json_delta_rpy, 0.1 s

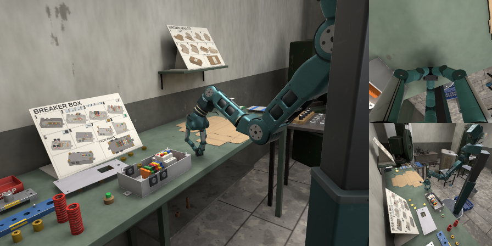R 441 364 42, 0 0 -100, -6 -100 0, 13, tips 0 -12 151, 11 6 150, -18 10 153. Base. Camera -548 334 433, 96 8 -27, 7 -100 -6

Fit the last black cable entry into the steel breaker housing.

{"arm": {"position": {"x": -0.2, "y": -0.1, "z": 5.6}, "grip": 0.00}}
